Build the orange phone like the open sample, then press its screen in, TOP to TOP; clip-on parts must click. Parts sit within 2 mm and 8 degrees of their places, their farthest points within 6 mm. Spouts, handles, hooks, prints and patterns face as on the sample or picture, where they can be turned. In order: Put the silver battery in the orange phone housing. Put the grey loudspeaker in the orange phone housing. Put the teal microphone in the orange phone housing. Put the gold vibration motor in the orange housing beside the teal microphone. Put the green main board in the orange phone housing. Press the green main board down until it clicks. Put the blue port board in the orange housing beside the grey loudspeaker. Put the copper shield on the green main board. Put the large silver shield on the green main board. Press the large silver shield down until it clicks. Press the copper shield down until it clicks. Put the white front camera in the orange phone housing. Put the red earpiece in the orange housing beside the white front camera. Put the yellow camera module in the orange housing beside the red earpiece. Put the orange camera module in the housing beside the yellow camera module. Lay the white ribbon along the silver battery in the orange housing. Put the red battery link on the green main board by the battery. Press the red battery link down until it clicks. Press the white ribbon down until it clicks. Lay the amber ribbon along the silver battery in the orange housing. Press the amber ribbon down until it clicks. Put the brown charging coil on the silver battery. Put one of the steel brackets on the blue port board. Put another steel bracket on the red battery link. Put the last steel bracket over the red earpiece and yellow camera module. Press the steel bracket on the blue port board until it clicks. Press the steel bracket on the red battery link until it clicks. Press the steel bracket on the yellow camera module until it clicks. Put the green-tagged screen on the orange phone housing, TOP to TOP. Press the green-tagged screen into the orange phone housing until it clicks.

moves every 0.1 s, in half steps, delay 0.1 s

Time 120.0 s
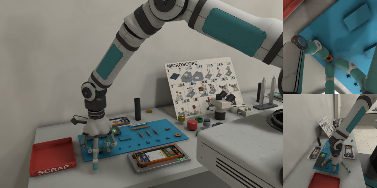C518 R455626451499600503594500533020t500482633i612464629m511515633r489515633l388463629e520494409

R503496499
hold
Rt500502500m499498500r501499500
Rt500505500m497496500r503496500
Rt500505500m497496500
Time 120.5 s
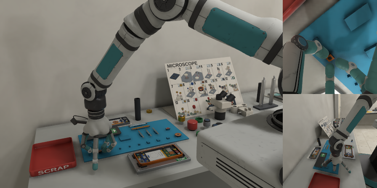C518 R455626451499600503594500533019t500483633i612464629m510514633r490515633l388463629e520494409

Rt500505500m497496500r503496500
Rt500505500m497496500r503496500
Rt500501500m500499500r503496500
Rt500502498i499500501m499498498r501498498l501501501
Ri497501503l503501503
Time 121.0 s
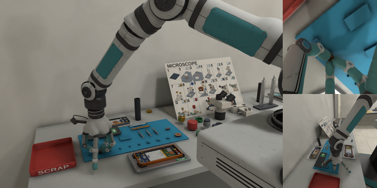C518 R455625451499600503594500533010t500488634i612464629m508511634r493511634l388463629e520494409

Rt500502498i496501503l504502504
Ri495502504l505502504
hold
hold
R504488500i498500502r501499499l501500501
R511478500502500501500
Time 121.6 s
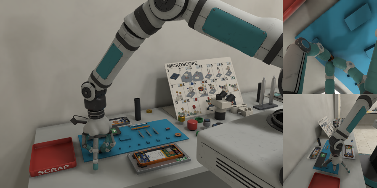C518 R455625451499600503594500533010t500488633i607465634m508511633r492511633l394466634e520494409

R539474500
R568476500
R589484502
R598492501
R601496500
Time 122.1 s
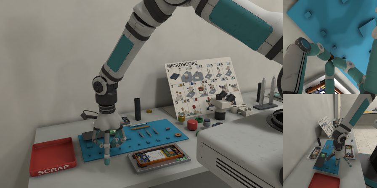C518 R468621451498600504594500533010t500488633i606465635m508511633r492511633l394466635e527484409

R603498500
R603498500502500501500
R603498500
R603498500
R603498500
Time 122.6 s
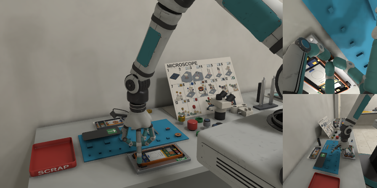C518 R495620452497600505594501533010t500488633i605465635m508511633r492511633l394466635e540474410

R601500500
R594500499
R579504500
R560508499
R537510499
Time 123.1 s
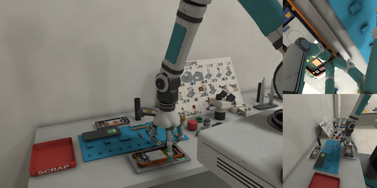C518 R520621452497600505594501534010t500488633i605465635m508511633r492511633l394466635e551468412

R519510501503500499500
R508508501
R503506499
hold
hold
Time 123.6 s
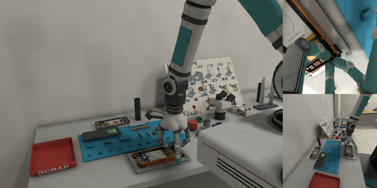C518 R525624452498600506594500534010t500488633i605465635m508511633r492511633l394466635e552469414

hold
hold
R503500499499502502500
hold
hold
hold
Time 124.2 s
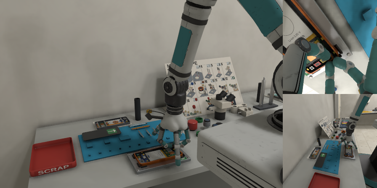C518 R525624452498600506595500533010t500488633i605465635m508511633r492511633l394466635e552469414

Rt500501499m499499499
Rt500499500m500499500r500499500
Rm500501500r500501500
Rt500499500m501501500r499501500
R500498500t500499500m501502500r499502500
Rt500498500m502502500r498502500
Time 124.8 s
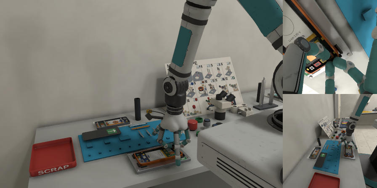C518 R525624452498600506594500533011t500487633i605465635m508511633r492511632l394466635e552469414

Rt500497500m502502500r498503500
Ri503499497m501502500r499501501l497499498
Ri505499496m500501500l495498496
Ri506498495l495498496
hold
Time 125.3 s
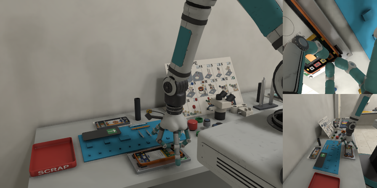C518 R525624452498600506594500533017t500483633i610464632m510514633r490513633l390464632e552469414

hold
R503496499l499500499
R503494499
R503492499l498500498
Ri501500499l497499497
hold
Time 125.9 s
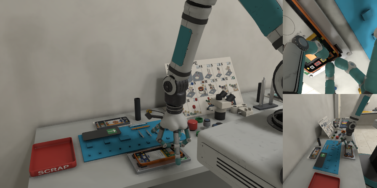C518 R525623452498600506594500533017t500483633i612463630m510514633r490513633l390464632e553468413

hold
R500492504t500502500m499499500r501499500l497499497
R498486510500496500500
R491486522500484500500
R485490535498474499500
R481496544498466499500
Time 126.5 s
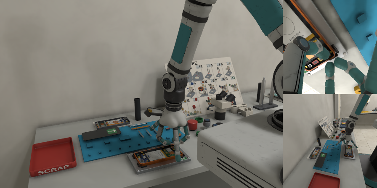C518 R524621454497600506593500538014t500485633i613463629m509513633r491512633l389464631e553468413

R481498550498462499500
R481496550498462499500
R478496552498462499500
R478498552498462499500
R479500550498462499500
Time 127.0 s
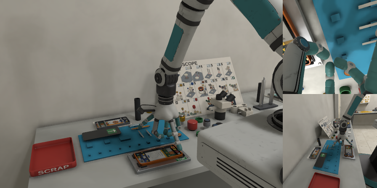C518 R518620468497600502574501567014t500485633i613463629m509513633r491512633l389464631e552473419

R481498550500462500500
R480498552500462500500
R478498552498462499500
R478498552498462499500
R478498552498462499500
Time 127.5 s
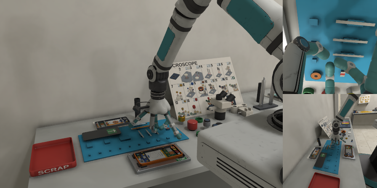C518 R511620483498600499542502591014t500485633i613463629m509513633r491512633l389464631e549482427

R479498550500460500500
R479498550500462500500
R479498550498462499500
R478498552497462501500
R480500552497462501500
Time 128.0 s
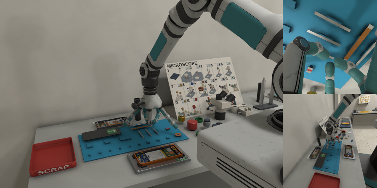C518 R505620496500600497510503599014t500485633i613463629m509513633r491512633l389464631e546491432

R481502550500462500500
R480506548500462500500
R482514542498464499500
R487520534498470499500
R493520519500482500500
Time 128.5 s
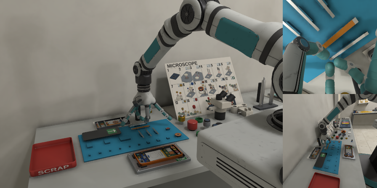C518 R499622509501600495475505597014t500485633i613463629m509513633r491512633l389464631e543505439

R500516506
R502510501502498501500
R503506499
R501502498
hold
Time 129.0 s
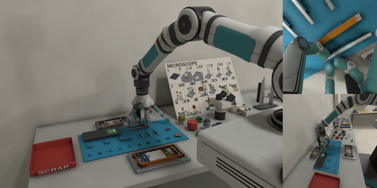C518 R498627512502600495466505594014t500485633i613463629m509513633r491512633l389464631e542510441

hold
hold
Rt500504500m498497500r502497500
Rt500506500m497496500r503495500
Rm497496499
Rt500506499m497495499r504495499
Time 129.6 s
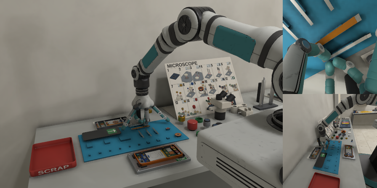C518 R498627512502600495467505594007t500490633i613463629m507510633r493510634l389464631e542510440

Rt500506499m496496499r504495500
Rt500503500m496496500r505495501
Rt500502497i499501501m498499498r502498497l499500499
Ri496502504l501500501
Ri494502505l502501502
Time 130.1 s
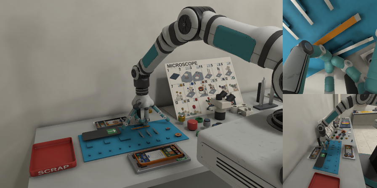C518 R498627512502600495467505594002t500492634i612464630m507507634r494507635l389464631e542510440

R503500499i494502505
Rt500502499i495501504l502501501
hold
Ri497501502l501500501
R503492499l504501503
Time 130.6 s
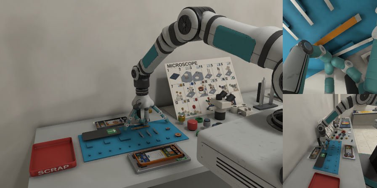C518 R498627512502600495467505594002t500492633i605466635m507508632r494507633l393465634e542510441

R503480497
R508470479l502501502
R516468446498500499500l501500501
R522474419
R528486404499500497500l499499499
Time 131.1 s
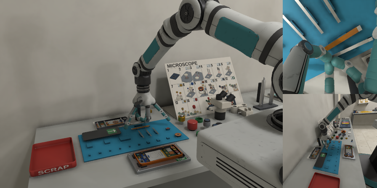C518 R501621502502600495467506594002t500492633i603467637m507508633r494507633l395466636e544498435

R528494397
R528498397
R528498397496502499500l499500499
R529498396
R528498397497500497500
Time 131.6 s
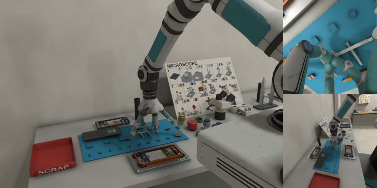C518 R507620477503600494467507594002t500492633i603467637m507508633r494507633l394465635e545484426

R528498397l502501501
R528498397
R528498397496500499500l502501502
R527500407
R523504423
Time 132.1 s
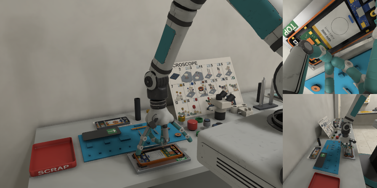C518 R514620449505600492467509594002t500492633i603467637m507508633r494507633l395466636e547472414

R517508444498500499500l501500500
R510510468l499499499
R506508485l499500499
R504506495l500500499
R503504499l501501501
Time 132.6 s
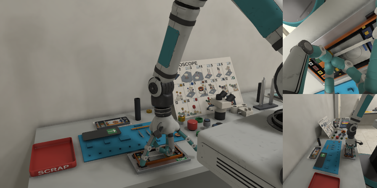C518 R517623438506599492467510594002t500492633i603467637m507508633r494507633l395466636e546470410

hold
hold
hold
R501502498501494498500
R501504498501490498500
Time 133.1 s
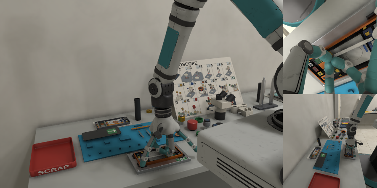C518 R517624438507599492466510593002t500492633i603467637m507508633r494507633l396467637e545470410

R501504498500490500500
R503502499500492500500
hold
hold
R499500497t500501499m499499499
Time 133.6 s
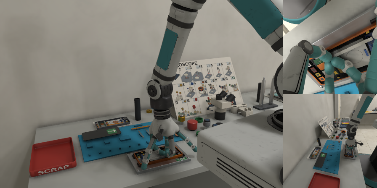C518 R517625438508599492461510591002t500492633i603467637m507508633r494507633l396467637e545471410

Rm499500500r501500500
R496498499t500499500m500501500r500501500
R496498500m501501500
Rt500499500m501501500r499501500
Rt500498500m501501500r499501500
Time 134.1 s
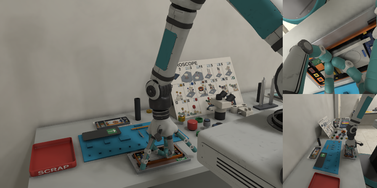C518 R516625438508599492461510591004t500491633i603467637m508509633r493508633l396467637e544471410

Rt500495500i502499499m502503500r498503500l498499499
Rt500492500i505498496m503506500r497505500l495498496
Ri507498495m502504500l493498494
Rt500495500i506498495l494498494
R503498499i505499496r500502499l495498496
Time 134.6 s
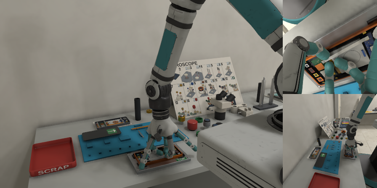C518 R516625438508599492461510591015t500485632i609465632m510513632r490512633l391465633e544471410

R503492499500498500500t500493500i502499498m502503500r499504499
R503484503500496500500t500492501i502499498m502504500r498504500l498499498
R505482515502488501500t500496500
R506484528501478503500
R508486540499470502500t500502500r499501500
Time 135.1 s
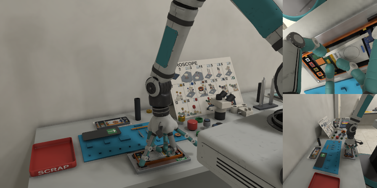C518 R516622440508599493455510589026t500477633i612463630m512517632r488516633l388463629e545470409

R510490547499464502500
R509494550500462504500
R509498548500464504500
R509498548501464503500
R509498548501464503500
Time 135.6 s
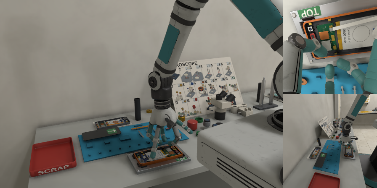C518 R518620453507600495428508569026t500479633i612463630m512517633r488517633l388463629e548471414

R511498551501464503500
R511498551501462503500
R511498549501462503500
R509498548500464504500
R509498550500464504500
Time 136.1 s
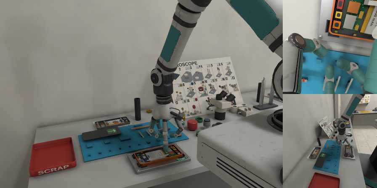C518 R521620468505600498407506536026t500479633i612463630m512517633r488517633l387463629e551475421

R509498550501464503500
R511498549501464503500
R511498549501464503500
R511500551501464503500
R509500550501462503500
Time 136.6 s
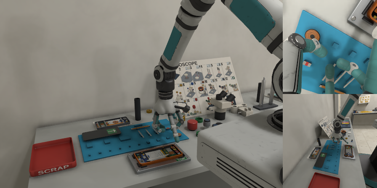C518 R523620481503600499400503506026t500479633i612463629m512517633r488517633l387463629e553478425

R509502548500462504500
R510504547500464504500
R510512540501468503500
R507516533501472503500
R504516519501484503500
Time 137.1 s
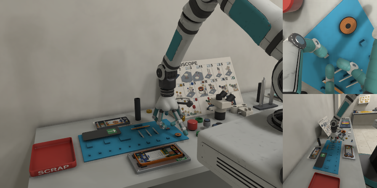C518 R525623493501600500404501473026t500479633i612463629m512517633r488517633l387463629e555484431

R502514507500494500500
R502510501
R503506499
R503502499
hold
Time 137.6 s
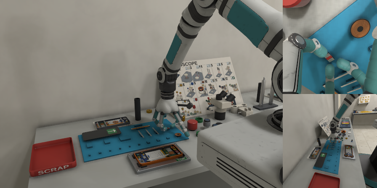C518 R525626495500600500405500468026t500479633i612463629m512517633r488517633l387463629e554487434

hold
hold
R500500500
R500500500502498501500
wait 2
Rt500502500m499498500r501498500
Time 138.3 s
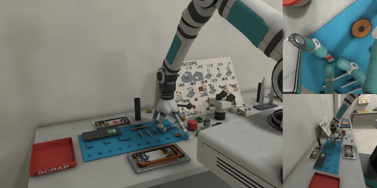C518 R525626495500600500406500467026t500479633i612463629m512517633r488517633l387463629e554487434

Rt500505500m497496500r503496500
Rr503496500
Rt500505500m497496500r503496500
Rt500505500m497496500r503496500
Rt500505500m497496500r503496500
Rt500501499m499499499r501499499l500500501
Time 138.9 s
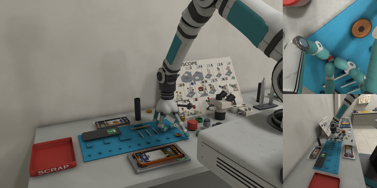C518 R525626495500600500406500467015t500485633i612463629m509513633r491513633l387463629e554487434

Ri498501501r501499498l503501503
Rt500501497i498501502m499498497l504501504
Ri497501502l505502505
hold
Rt500502499m500499499l501501501
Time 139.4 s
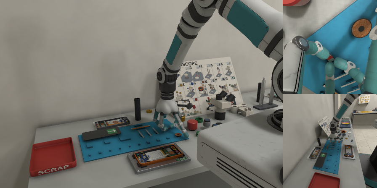C518 R525626495500600500406500467015t500484633i609465633m509513633r491512633l390464632e554487434

hold
R502496501
R501486498
R500476489
R496472460
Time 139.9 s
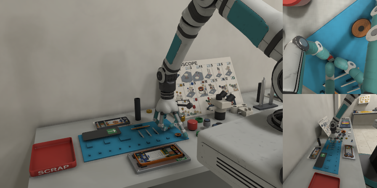C518 R525625495500600500406500467015t500485633i605466636m510513633r491513633l393466635e554487434

R491474428
R487482405
R486492396
R487498394
R487498394
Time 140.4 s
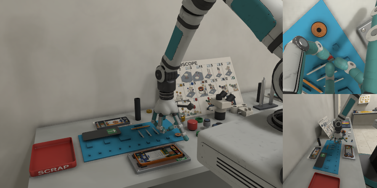C518 R522620476500600501406501467015t500485633i605466636m510513633r491513633l394466635e553476423

R485498394
R485500398
R488506412
R491510433497500501500
R497514458
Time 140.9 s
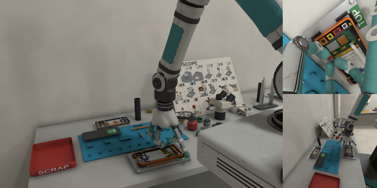C518 R517621449500600501406501467015t500485633i605466636m510513633r491513633l394466635e549469411

R501514481
R502512494
R501508498
hold
hold
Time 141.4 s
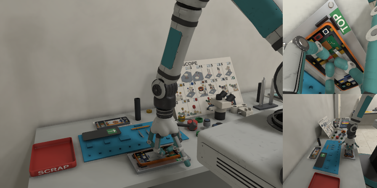C518 R516625443500600500406500467015t500485633i605466636m510513633r491513633l394466635e547470411

hold
Rt500501500i502499498m499500500l499499499
Rt500499500i501500500m500499500r500499500l499500500
Rm500501500r500501500
Rm501501500r499501500
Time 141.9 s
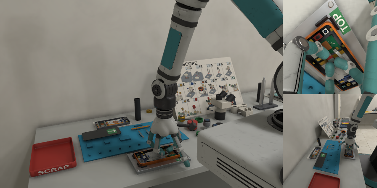C518 R516625443500600500406500467015t500484633i604466637m509513633r491512633l394466635e547470411

Rt500498500i502499498m502502500r498503500l499499499
Rt500497500i505498496m502503500r498503500l496498497
Ri506498495l495498496
Ri505498495
Ri503499497l497499497
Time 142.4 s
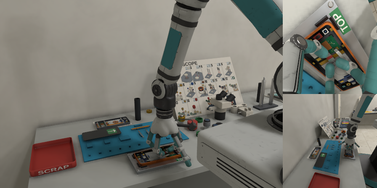C518 R516625443500600500406500467022t500481633i610464632m511515633r489515633l390464632e547470411

hold
Ri504499496
Ri504499496
hold
R503496499t500497500m502502500r498503500
R503492499t500493500m504505500r496505500
R503486499t500490500m506508500r494508500
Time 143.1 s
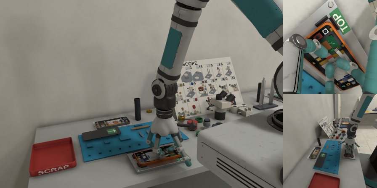C518 R516624443500600500406500467025t500479633i610464632m512517633r488517633l387463629e547470411

R502482501499500504500t500489501m506509501r493509501
R498474499497500507500t500489505m507510505r493510505
R491462495496500511500t500489508m507510509r493510509
R480462490496500516500t500490511m507509512r495507510
R468476488496500516500t500491508m506509509r494509509
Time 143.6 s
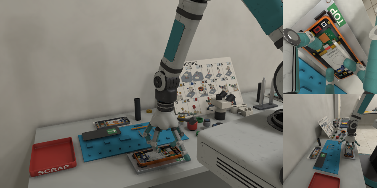C518 R514617442494600498406493467058t500463639i610464632m522530639r478530639l387463629e551466408

R466490487495498513500t500494505
R474496490496498511500m502503502r497504503
R483498494497500507500
R489500494t500499501
R493502495
